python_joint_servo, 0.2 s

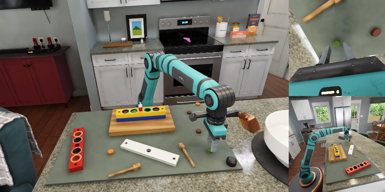R joints -36 22 69 0 88 -72, 725 485 51, 0 0 -100, -95 -30 0, 40. Base. Camera 1345 391 610, -84 -25 -48, -25 97 -5
arm.servo_j([-0.631, 0.392, 1.212, 0.001, 1.534, -1.248])
arm.gripper.move(0.040)
base.move(0.000, 0.000, 0.000)

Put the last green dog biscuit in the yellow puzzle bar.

arm.servo_j([-0.632, 0.389, 1.248, 0.001, 1.500, -1.247])
